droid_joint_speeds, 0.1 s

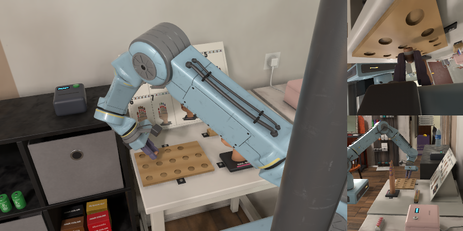R joints -45 52 -14 90 -33 79 -43, 489 235 42, -17 -54 -82, 88 -46 11, 16. Torso joints 472. Base. Camera -216 359 608, 83 -23 -51, -28 -96 -3

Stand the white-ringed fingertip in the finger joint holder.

[-0.55, 0.57, -0.41, -0.54, -0.51, 1.68, -1.07, 0.86, -0.007, 0.000, 0.000, 0.00]
